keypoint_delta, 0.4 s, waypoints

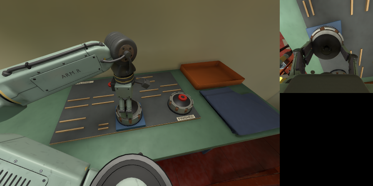R -50 362 279, 0 100 0, 4 0 100, 84. Base. Camera 1313, 0 71 70, 100 0 0

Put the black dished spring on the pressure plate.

R500509501500500506500500495 B500500500
